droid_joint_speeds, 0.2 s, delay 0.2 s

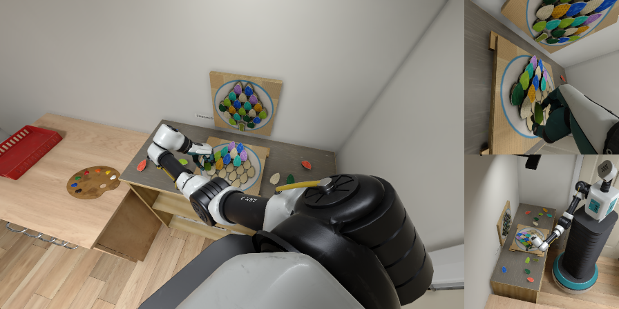R joints 37 -7 47 -40 -110 90, 464 -265 87, -37 5 -93, -13 -99 -1, 16, tips 15 24 124, 15 67 125, 6 44 68, -10 41 61, -22 40 55. Torso joints 451. Base. Head -40 52. Camera 47 -55 746, 47 -39 -79, -64 -77 0

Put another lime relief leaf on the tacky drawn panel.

[0.00, 0.01, 0.00, 0.01, 0.01, -0.01, 0.99, 0.000, 0.000, 0.000, 0.000, 0.000, 0.000, 0.000, 0.000, 0.000, 0.000, 0.000, 0.000, 0.000, 0.000, 0.000, 0.000, 0.120, 0.125, -0.47, 0.00, 0.00]
